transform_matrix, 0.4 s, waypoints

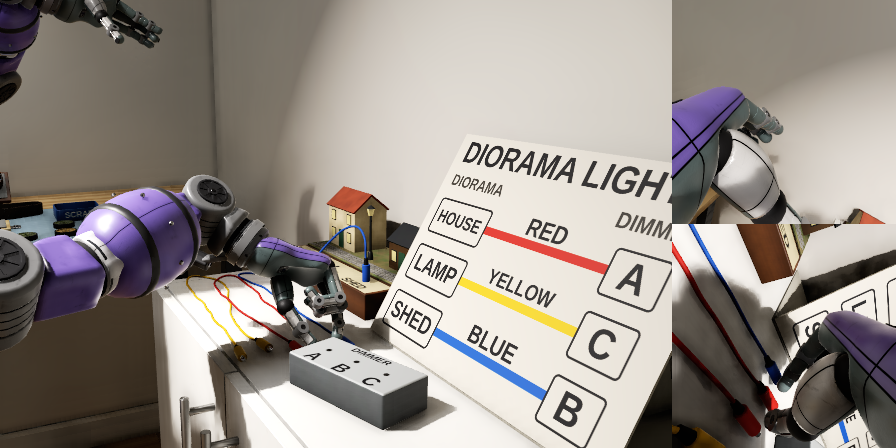R 580 -415 824, 5 -61 -79, 100 -4 9, 10, tips 15 29 125, 15 65 125, 6 43 74, -10 40 66. L 517 139 1211, 59 -54 -60, -74 -66 -13, 96, tips 15 12 123, 21 -106 124, 4 -106 125, -13 -107 122. Base. Camera 163 -1159 1159, 49 84 -22, 86 -51 0
right matrix: 0.080 0.996 0.047 0.580 0.792 -0.035 -0.609 -0.415 -0.605 0.086 -0.791 0.824; gripper: 0.010; thumb: 0.015 0.029 0.125; index: 0.015 0.065 0.125; middle: 0.006 0.043 0.074; ring: -0.010 0.040 0.066
left matrix: 0.329 -0.739 0.587 0.517 -0.520 -0.661 -0.541 0.139 0.788 -0.127 -0.602 1.211; gripper: 0.096; thumb: 0.015 0.012 0.123; index: 0.021 -0.106 0.124; middle: 0.004 -0.106 0.125; ring: -0.013 -0.107 0.122
base: 0.000 0.000 0.000

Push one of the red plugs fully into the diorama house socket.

right matrix: 0.080 0.996 0.048 0.581 0.793 -0.034 -0.608 -0.414 -0.604 0.087 -0.792 0.811; index: 0.015 0.064 0.125
